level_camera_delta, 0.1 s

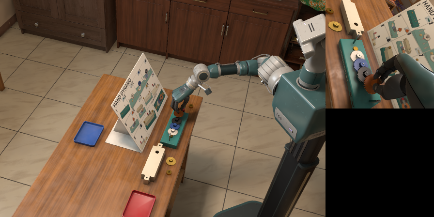R 162 1375 1395, -2 100 4, -89 0 -45, 6, tips 15 36 124, 23 58 125, 6 57 125, -10 43 55, -22 42 51. Base. Camera 1481, 4 70 71, 100 -6 0

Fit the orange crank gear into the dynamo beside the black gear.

R500505500500500500494t500508498i499497499m500495498r500499500l500500500 B500500500
